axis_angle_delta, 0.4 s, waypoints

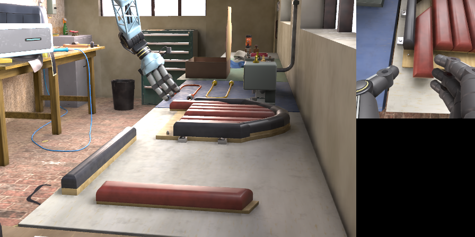R 247 895 93, 60 13 -79, 22 -98 1, 68, tips 0 -47 176, 30 45 178, 0 45 178, -30 45 178. Camera 1007 -845 394, -38 90 -22, 92 39 0

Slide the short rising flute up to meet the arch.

position: -1.0 1.8 -0.5; rotation: 0.25 -0.97 0.00 15.0; gripper: 6.8; thumb: 0.0 0.0 0.0; index: 0.0 0.0 0.0; middle: 0.0 0.0 0.0; ring: 0.0 0.0 0.0
